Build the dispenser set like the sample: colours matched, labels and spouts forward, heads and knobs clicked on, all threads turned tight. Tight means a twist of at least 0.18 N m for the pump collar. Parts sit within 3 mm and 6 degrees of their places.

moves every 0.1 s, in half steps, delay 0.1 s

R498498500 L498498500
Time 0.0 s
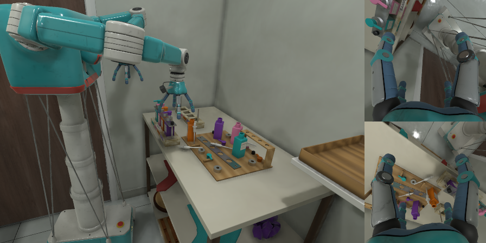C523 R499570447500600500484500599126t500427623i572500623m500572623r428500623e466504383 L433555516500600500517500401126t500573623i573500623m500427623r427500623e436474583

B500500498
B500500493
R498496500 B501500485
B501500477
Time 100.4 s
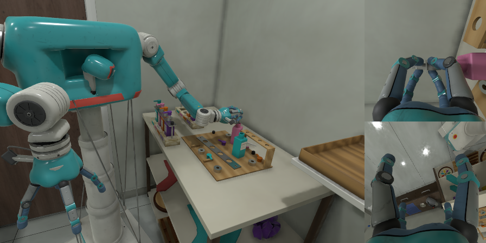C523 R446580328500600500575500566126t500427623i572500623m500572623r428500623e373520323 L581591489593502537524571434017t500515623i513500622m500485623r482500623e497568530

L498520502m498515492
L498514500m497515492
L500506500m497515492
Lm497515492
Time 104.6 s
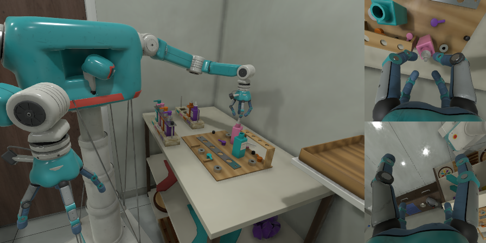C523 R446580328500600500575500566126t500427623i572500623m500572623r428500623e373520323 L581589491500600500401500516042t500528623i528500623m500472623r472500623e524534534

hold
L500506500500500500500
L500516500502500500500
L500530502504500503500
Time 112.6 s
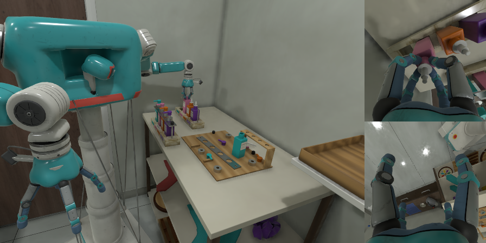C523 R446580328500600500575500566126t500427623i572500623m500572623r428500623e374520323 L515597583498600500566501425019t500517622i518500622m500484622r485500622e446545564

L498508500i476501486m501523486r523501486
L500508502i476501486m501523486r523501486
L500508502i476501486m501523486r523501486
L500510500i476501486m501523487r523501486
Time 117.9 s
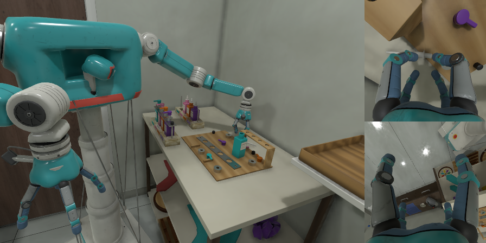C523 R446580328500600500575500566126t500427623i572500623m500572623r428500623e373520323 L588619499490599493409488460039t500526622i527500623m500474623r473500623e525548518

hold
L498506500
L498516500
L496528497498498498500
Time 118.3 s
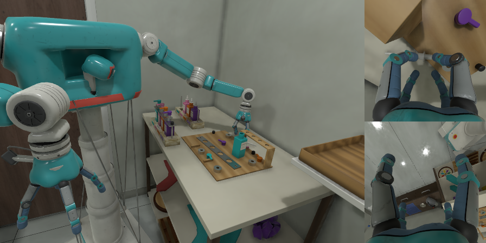C523 R446580328500600500575500566126t500427623i572500623m500572623r428500623e374520323 L588621499490599493409488460039t500526622i527500623m500474623r473500623e525549517

L494534497
L494528499
L498516500
hold
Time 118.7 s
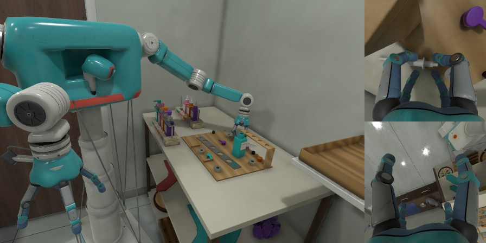C523 R446580328500600500575500566126t500427623i572500623m500572623r428500623e374520323 L587628498491599492409489459039t500526622i527500623m500474623r473500623e524551515

hold
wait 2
Lt500497500i496500500m500504500r504500500
hold
Lm500504500r504500500
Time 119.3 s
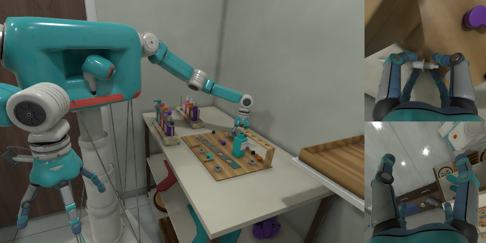C523 R446580328500600500575500566126t500427623i572500623m500572623r428500623e374520323 L587628498491599492409489459037t500525622i525500623m500475623r475500623e524551514

Lt500497500i496500500m500505500r504500500
Lt500497500i496500500r504500500
Lt500497500m500504500r504500500
Lt500497500i496500500m500505500r504500500
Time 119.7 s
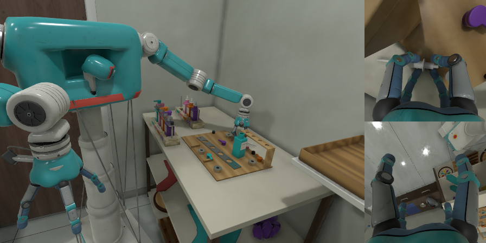C523 R446580328500600500575500566126t500427623i572500623m500572623r428500623e374520323 L587628498491599492409489459028t500522622i521500623m500480623r479500623e524551514

Lt500497500i496500500m500505500r504500500
Lt500497500m500505500r504500500
Lt500497501i501500500m500501500r505500500
Lt500497501m500499500r505500500
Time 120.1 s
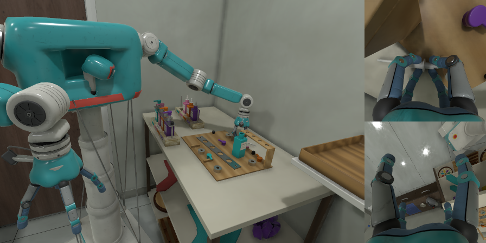C523 R446580328500600500575500566126t500427623i572500623m500572623r428500623e374520323 L587628498491599492409489459021t500518622i518500623m500483624r483500623e524551514

Lt500496500r505500500
Lt500498499i495500499m500506498r503500499
Lt500495497i489500496m500512495r509500495
Lt500491495i485500493m500517492r514500491
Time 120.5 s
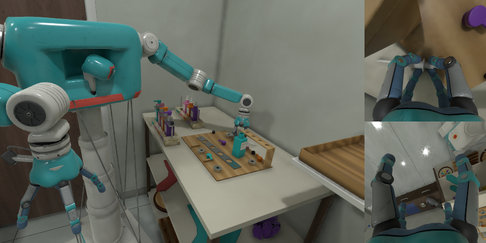C523 R446580328500600500575500566126t500427623i572500623m500572623r428500623e374520323 L587628498491599492409489459019t500517623i519500623m500484623r485500624e524551515

Lr515500492
L498494502t500491495m500513493r513500492
L498484502r513500493
L499466504498504498500
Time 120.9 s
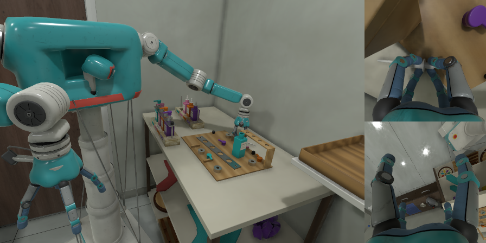C523 R446580328500600500575500566126t500427623i572500623m500572623r428500623e374520323 L587627498491599492409489459016t500515622i517500622m500486623r487500622e524551516

L499446508499510494500
L499434516497520485500
L501430529492536474500
L502430535490550468500
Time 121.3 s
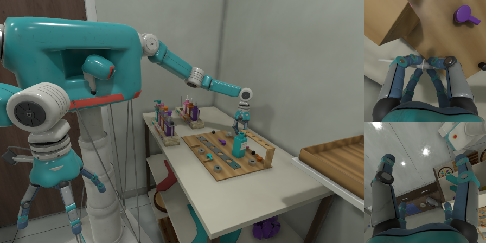C523 R446580328500600500575500566126t500427623i572500623m500572623r428500623e374520323 L588616501499600491404496471016t500515622i517500622m500486623r487500622e519548530

L503430537490554464500
L503432539491554462500i487501494r512501493
L503432539491556462500i487501494m499513494r512501493
L505434538491556462500i487501494m499513494r512501493
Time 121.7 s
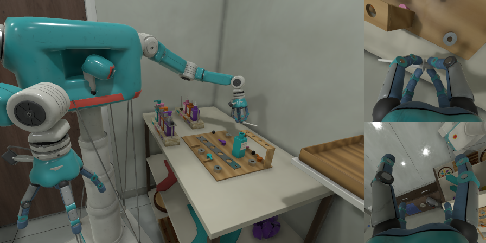C523 R446580328500600500575500566126t500427623i572500623m500572623r428500623e374520323 L589602509519596479403522511016t500515622i517500622m500486623r487500622e510542546

L504438535493554462500i487502494m499513494r512501494
L503446519501548460500i487502494m499513493r512502493
L502460490513542453500i487502494m499513493r512502493
L500474465523534449500i487502494m499513493r513502493
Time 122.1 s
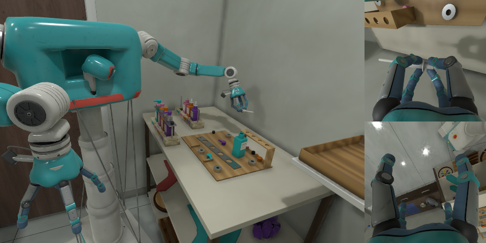C523 R446580328500600500575500566126t500427623i572500623m500572623r428500623e374520323 L591589513536587466425548545016t500515622i517500622m500486623r487500622e502540554

L497484449530528447500i487502494m499513494r512502494
L497490438530524445500i487502494m499513494r512502494
L497492436530524445500i487502494m499513494r512502494
L497492438532524445500i487502494m499513493r513502494
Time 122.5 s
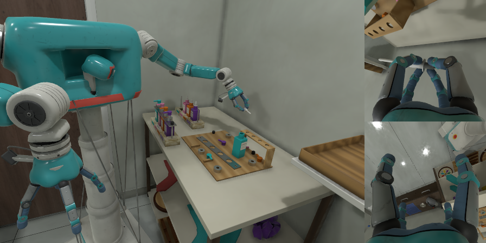C523 R446580328500600500575500566126t500427623i572500623m500572623r428500623e374520323 L591586502562574473460559571016t500515622i517500622m500486623r486500622e497544555

L499490441532522445500i487502494m499513493r513502494
L499488441534520447500i487502493m499513493r513502493
L499484439542520451500i487503493m499513493r513502493
L499478439550514460500i487503493m499513493r513503493
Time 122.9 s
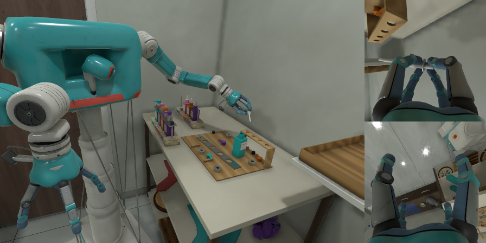C523 R446580328500600500575500566126t500427623i572500623m500572623r428500623e374520323 L591584488583551476497546589016t500515622i517500622m500486623r487500622e494556548

L501472441556508470500i487503494m498513494r512503493
L500468443562502475500i487503494m498513494r513503493
L498466445563500477500i487503494m498513494r513503493
L487466447565498479500i487503494m498513494r512503494
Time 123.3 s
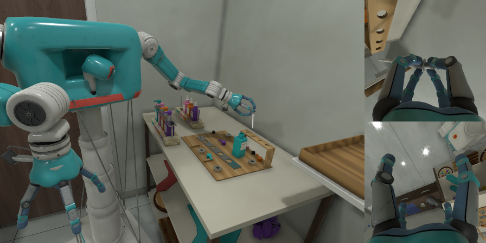C523 R446580328500600500575500566126t500427623i572500623m500572623r428500623e373520323 L592578475592538491509503600016t500515622i517500622m500486623r487500622e503559538

L472468452564494481500i487503494m498513494r512503494
L457470456564492481500i487503494m498513494r513503494
L442472459566490484500i487503493m498513493r513503493
L441484465559488486500i487503494m498513494r513503493
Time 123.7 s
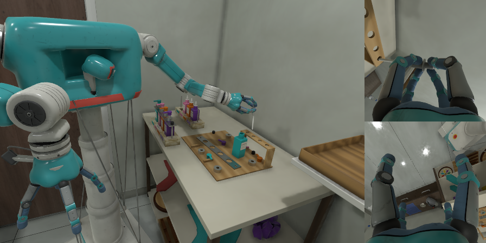C523 R446580328500600500576500566126t500427623i572500623m500572623r428500623e373520323 L585570464597524510502453588016t500515622i517500622m500486623r487500622e512560526

L454498473545490490500i487503494m498513494r513503493
L470510484530494493500i487503494m498512494r513503493
L487514496i487503494m498513494r513503493
L496512501502500498500i487503494m498513494r513503493
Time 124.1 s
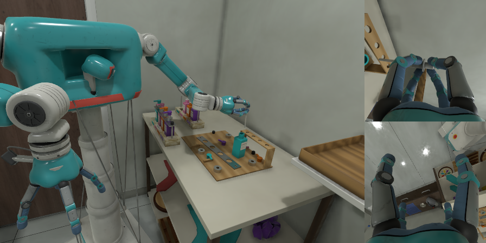C523 R446580328500600500575500566126t500427623i572500623m500572623r428500623e373520323 L576570459597512521494429570016t500515622i517500622m500486623r487500622e513562519

L500504502500500500500i487503494m498512494r513503493
L500500502i487503494m498512494r513503493
Li487503494m498512494r513503493
Li487503494m498512494r513503493
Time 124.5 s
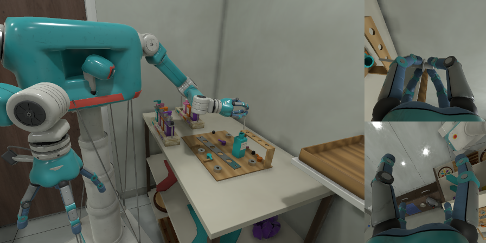C523 R446580328500600500575500566126t500427623i572500623m500572623r428500623e374520323 L576572459597512521494429570016t500515622i517500622m500486623r487500622e513563519

L498500500500500502500i487503494m498512494r513503493
L498502500499500508500i487504494m498512494r513503493
L500510500498500512500i487504494m498512494r513504493
L500520500498500510500i487504494m498512494r513504493
L500532500499500506500i487504494m498512494r513504493
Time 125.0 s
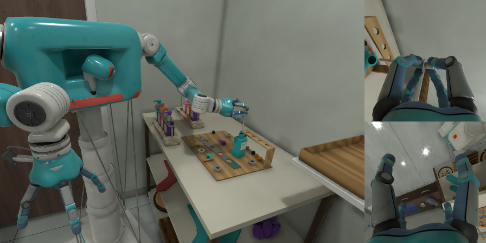C523 R446580328500600500575500566126t500427623i572500623m500572623r428500623e374520323 L576574459596518521498429571016t500515622i517500622m500486623r487500622e512563519

L500542502i487504494m498512494r513504493
L500550502i487504494m498512494r513504493
L498556502i487504494m498512494r513504493
L498554502i487504494m498512494r513504493
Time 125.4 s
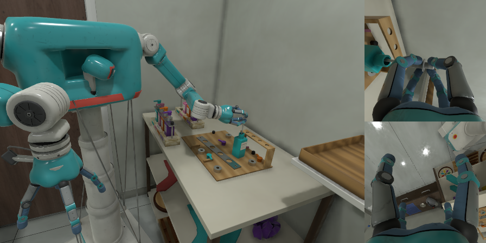C523 R446580328500600500575500566126t500427623i572500623m500572623r428500623e374520323 L576584459596520521499429571016t500515622i517500623m500486623r487500622e509566518

L500542502i487504494m498512494r513504493
L500532500i487504494m498512494r513504493
L498524500i487504494m497512494r513504493
L498516502i487504494m497512494r513504493
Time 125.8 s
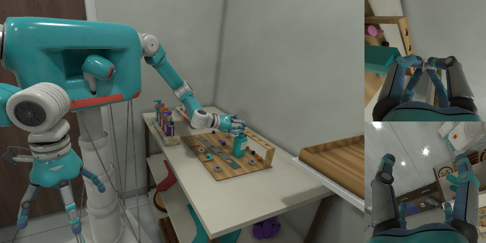C523 R446580328500600500575500566126t500427623i572500623m500572623r428500623e374520323 L576594459596520521499429571016t500515622i517500623m500486623r487500622e507569516

L500512502i487504494m497512494r513504493
L500506502i487504494m497512494r513504493
Li487504494m497512494r513504493
Li487504494m497512494r513504493
